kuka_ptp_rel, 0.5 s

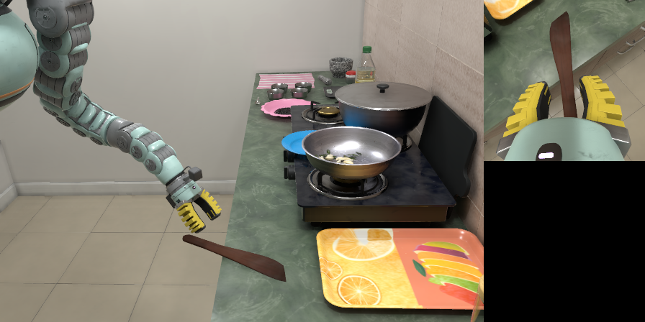R joints 52 -10 -21 30 142 14 3, 405 -220 80, 20 -64 -75, -96 -30 0, 44. Torso joints 769. Camera -106 -995 670, 57 70 -43, 76 -65 -5

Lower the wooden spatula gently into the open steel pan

PTP_REL {A1 14.54, A2 1.25, A3 6.28, A4 -6.51, A5 1.71, A6 -5.49, A7 7.10}
GRIP(42.2)
